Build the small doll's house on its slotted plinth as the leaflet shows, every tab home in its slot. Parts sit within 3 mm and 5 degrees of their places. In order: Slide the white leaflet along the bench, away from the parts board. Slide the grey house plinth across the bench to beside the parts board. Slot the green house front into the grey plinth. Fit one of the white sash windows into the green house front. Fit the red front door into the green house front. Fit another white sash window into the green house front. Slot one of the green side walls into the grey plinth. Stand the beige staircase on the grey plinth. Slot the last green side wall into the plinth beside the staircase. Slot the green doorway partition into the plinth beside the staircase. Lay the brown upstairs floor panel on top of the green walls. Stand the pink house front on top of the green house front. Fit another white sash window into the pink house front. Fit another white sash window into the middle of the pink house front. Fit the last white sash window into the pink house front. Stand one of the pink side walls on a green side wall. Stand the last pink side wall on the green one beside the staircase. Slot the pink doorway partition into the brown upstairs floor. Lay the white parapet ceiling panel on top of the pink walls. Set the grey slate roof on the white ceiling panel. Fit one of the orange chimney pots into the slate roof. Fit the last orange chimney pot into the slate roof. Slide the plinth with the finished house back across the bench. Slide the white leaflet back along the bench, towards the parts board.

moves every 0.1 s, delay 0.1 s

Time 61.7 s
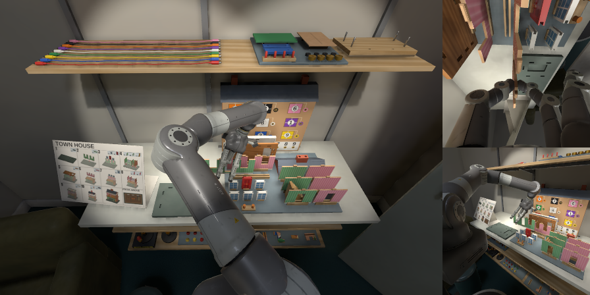C544 R500680416460591493502494400000t500487675i530605672m500509677r470608670e470593344

R448503490e471506474
R449504489500499501500e473507474
R449505487
R450507484500500500500
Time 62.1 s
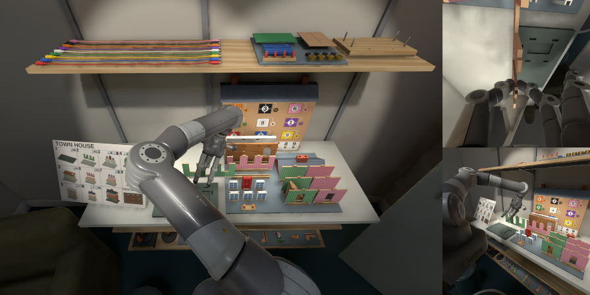C544 R477682411459591493503494400000t500487675i530606672m500509677r470608670e457597332

R454510481499501500500
R459512480499501500500
R469513483499501500500e483514477
R479511488
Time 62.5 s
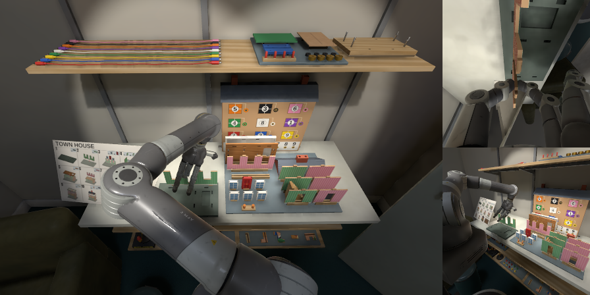C544 R460686403460591493502493400000t500487675i530606672m500509677r470608670e449600322

R490506494
hold
hold
hold
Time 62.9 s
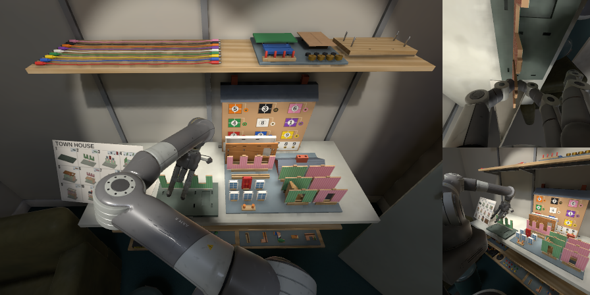C544 R456689401460591492501492400000t500487675i530606672m500509677r470608670e446604318

hold
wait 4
R499502505
R499504509499500499500
R500504510
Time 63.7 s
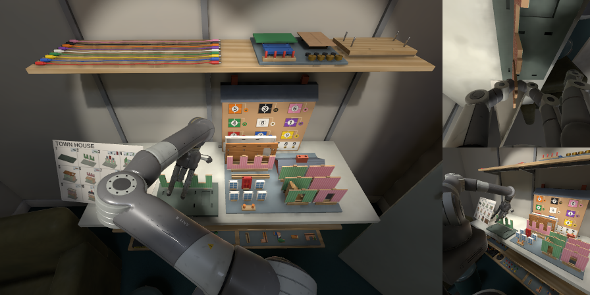C544 R455689403460591492501492400000t500487675i530606672m500509677r470608670e446604319

R500504509500500499500
R499505505500500499500
R500506502
hold
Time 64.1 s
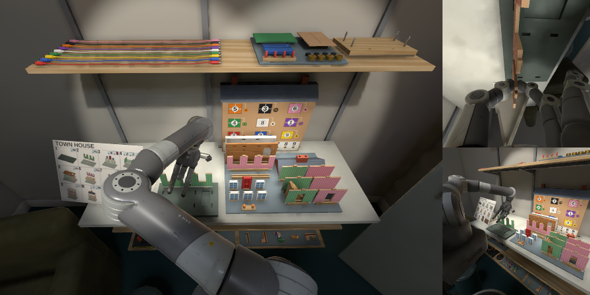C544 R455692406461592491501491400000t500487675i530606672m500509677r470608670e448606322

R500501500
hold
hold
R500502500
R500505500
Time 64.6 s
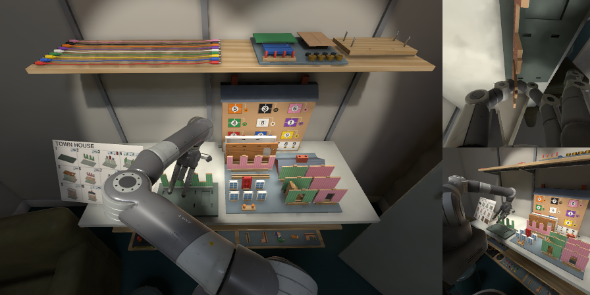C544 R455692406461592491501491400000t500487675i530606672m500509677r470608670e447607322

R500506500
R500505499
R500504499
hold
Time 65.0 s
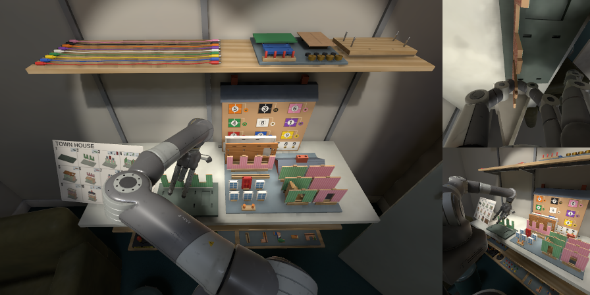C544 R455694406461592492501491400000t500487675i530606672m500509677r470608670e447608322

R500502500
R500501500
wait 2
Rt500511496i500501499m500482492
Rt500499500i500501500m500499500
R500500500t500498500i500501500m500501500
Rt500497500m500502500
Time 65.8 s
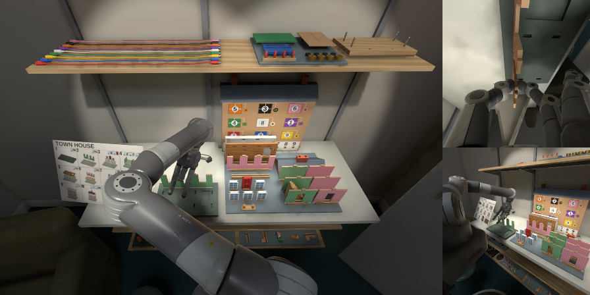C544 R455693406461592491501491400002t500485675i530605672m500510678r470608670e447608322

Rt500497499m500503499
Rt500494500i500505497m500508500r500505497
Rt500494500i500512491r500507495
R500500500t500496501i500510493
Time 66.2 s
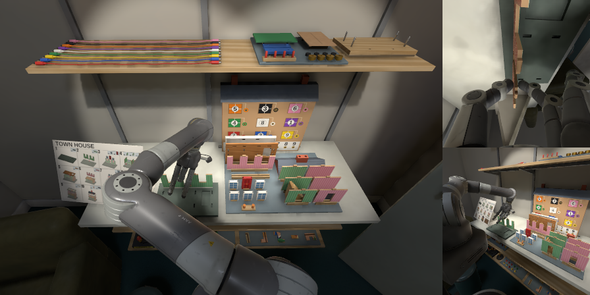C544 R455693406461592491501491400014t500480675i530610669m500517678r470611668e447608322

Ri500509493r500511491
Ri500510492r500509492
Ri500506495r500509492
Ri500505496r500509492
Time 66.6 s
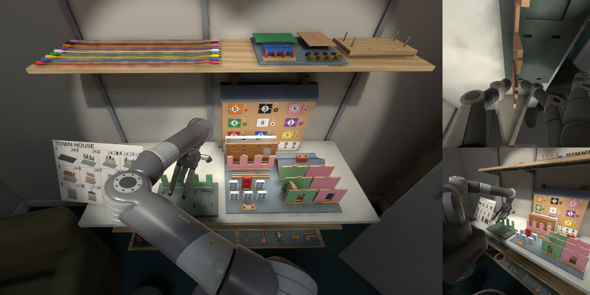C544 R455693406461592491501491400018t500478676i530620661m500519678r470618663e447608322

R500497500i500504496r500507494
R500492500r500503497
R500487499r500504496
R500483499
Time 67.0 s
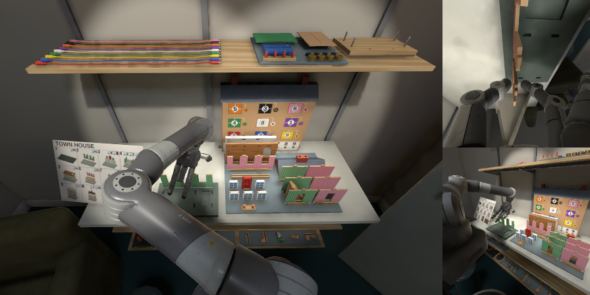C544 R455691406461592491501491400018t500478676i530623658m500519678r470621660e448607322

R509483501500500499500t500497500m500503500r500503497e502491500
R525486502500500498500r500503497e506491507
R537489503500500498500e510488512
R544492502500499497500r500503497e513488516
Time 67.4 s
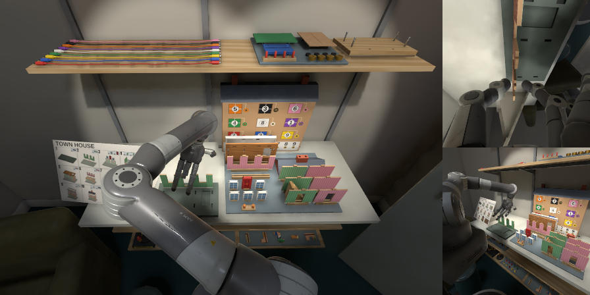C544 R463684406463593492501491400022t500476676i530624657m500522678r470620662e449602322

R547496501500499497500e513491516
R548498501500500497500r500503497
R549500501500500497500r500503497
R548501501500500497500r500503497
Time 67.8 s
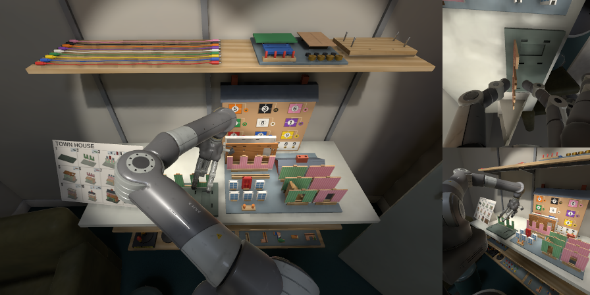C544 R484683407467594492501492400024t500475676i530624657m500522678r470618663e455597329

R548501501500500497500r500503497
R548502500500500497500r500504496
R548503500500500497500
R548504501500500497500r500506495e518503519
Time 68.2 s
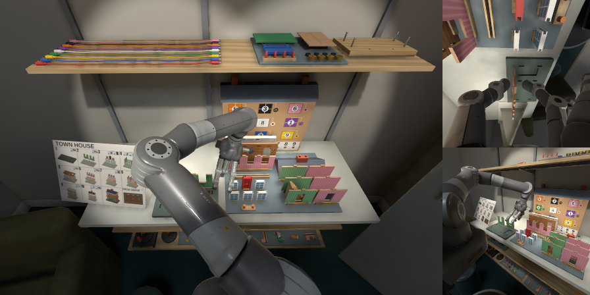C544 R506684407470595492501492400024t500475676i530624657m500522678r470615665e463595338

R548504501501500497500
R548506500501500497500
R547509499500500497500r500505496
R546513500500500497500r500505496
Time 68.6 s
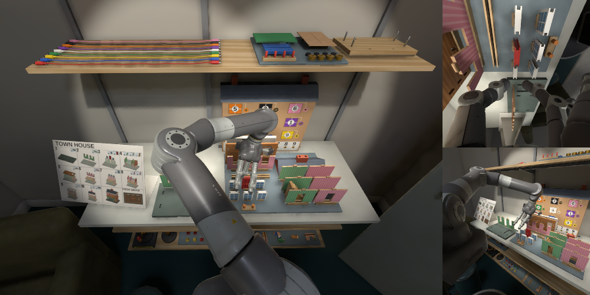C544 R530687407475596492501492400024t500475676i530624657m500522678r470618663e475596349

R542518500500500497500r500505496
R538522498501500497500r500505496e517519517
R531522498
R522519499501500498500
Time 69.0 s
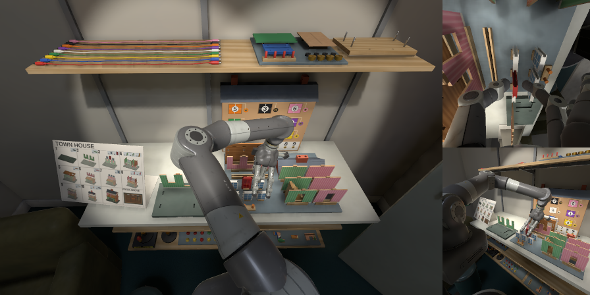C544 R546695406477597493501493400024t500475676i530624657m500522678r470623658e482601356

R513512499500500498500
R504505499r500502498
hold
hold
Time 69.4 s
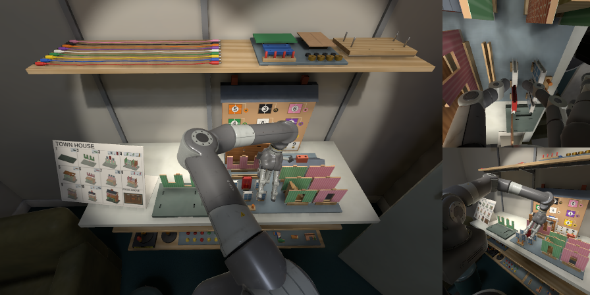C544 R550700406479597493501493400024t500475676i530624657m500522678r470623659e486605359

hold
Rr500503497
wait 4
R500507500
R500515501
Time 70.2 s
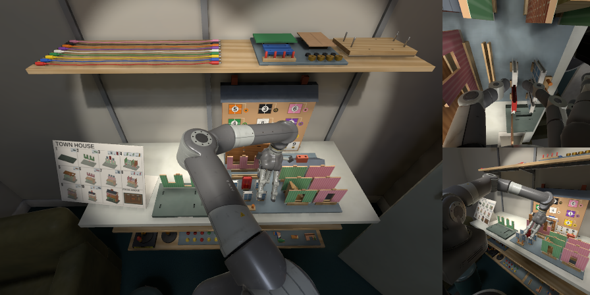C544 R550701406479598493501493400024t500475676i530624657m500522678r470622659e485606359

R500518501
R501515501
R500508500
hold
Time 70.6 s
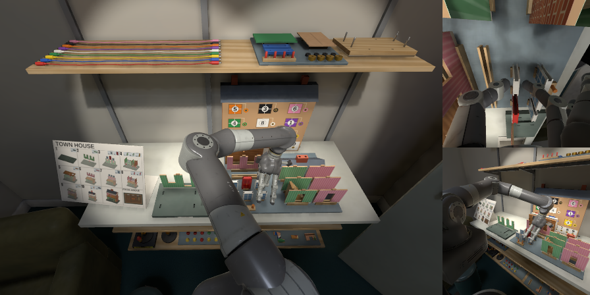C544 R551707406479598493501493400024t500475676i530624657m500522678r470622659e486610360

hold
R500500500t500504500m500496500r500502498
Rt500505500m500495500
Rm500495500
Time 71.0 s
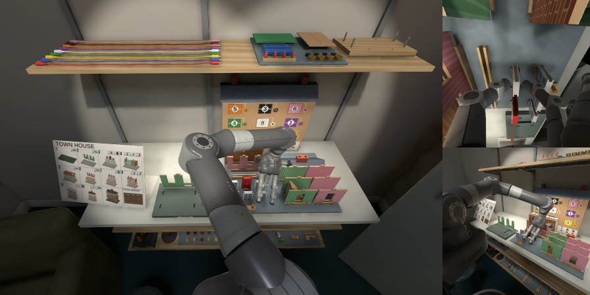C544 R550707406479598493501493400021t500477676i530624657m500521678r470622659e486610360

Rt500505500m500495500
Rt500505500m500495500
Rm500495500
Rt500505500m500495500
